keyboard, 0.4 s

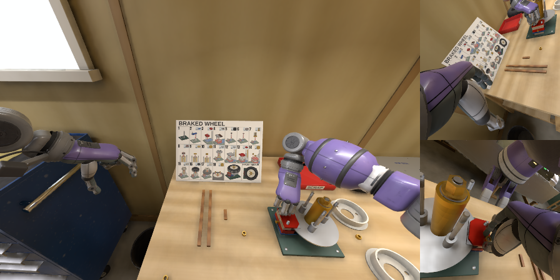R 254 456 278, -1 100 1, -42 0 -91, 9, tips 15 35 124, 24 59 126, 7 58 125, -10 41 66. L -263 306 268, 0 100 0, -72 0 -69, 75, tips 15 -2 125, 24 -92 126, 7 -92 126, -10 -40 66. Base. Head 1 33. Camera 1373, 0 54 84, 100 0 0

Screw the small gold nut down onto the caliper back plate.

R> s1 e23 x9 thumb 1 6 -2 index -1 -5 -1 middle -1 -2 -1 ring 0 0 -2 L> x1
